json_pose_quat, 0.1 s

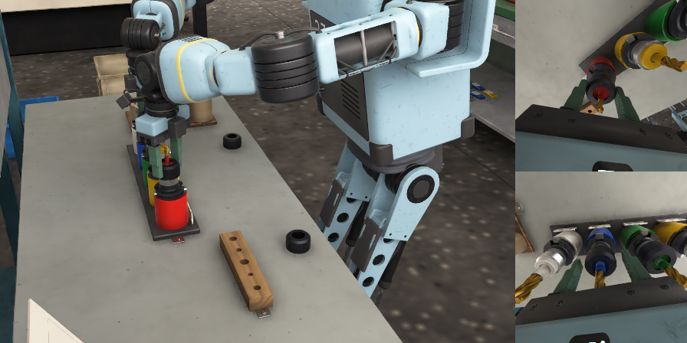R 491 -179 142, 1 0 -100, -14 99 0, 72. L 492 90 147, 0 0 -100, -77 -63 0, 49. Base. Camera 650 1184 727, -27 -84 -48, -95 31 0
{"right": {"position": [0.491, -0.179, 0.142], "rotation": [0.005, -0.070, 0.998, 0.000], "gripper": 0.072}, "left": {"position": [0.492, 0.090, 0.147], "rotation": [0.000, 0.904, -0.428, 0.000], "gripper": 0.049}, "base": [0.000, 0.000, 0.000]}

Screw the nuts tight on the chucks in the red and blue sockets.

{"right": {"position": [0.491, -0.179, 0.145], "rotation": [0.004, -0.069, 0.998, 0.000], "gripper": 0.075}, "left": {"position": [0.494, 0.089, 0.147], "rotation": [0.003, 0.900, -0.436, -0.001], "gripper": 0.040}}
